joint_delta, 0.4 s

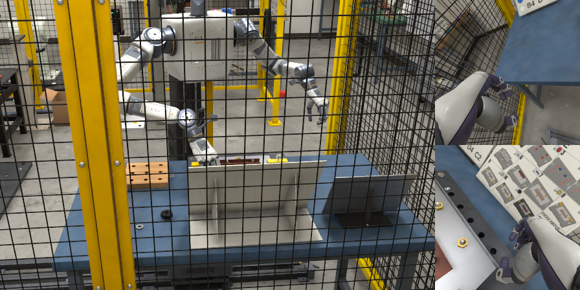R joints 52 55 -81 111 30 -51 73, 522 -192 79, -1 17 -99, 100 4 0, 21, tips 17 22 106, 17 72 107, 6 43 74, -10 40 66, -21 39 60. L joints -34 44 25 129 38 -65 27, 373 412 121, 1 -7 -100, -98 -21 0, 35, tips 15 -22 124, 24 -72 125, 6 -72 125, -10 -40 66, -22 -39 59. Torso joints 799. Base. Camera 1895 -935 910, -79 44 -42, 49 87 0

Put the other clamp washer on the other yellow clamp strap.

R510572490402588626413500t500499500i500500500m500500500r500500499l500500500 L500500499500500500500499t500500500i500500500m500500500r500500500l500500500 B500500500
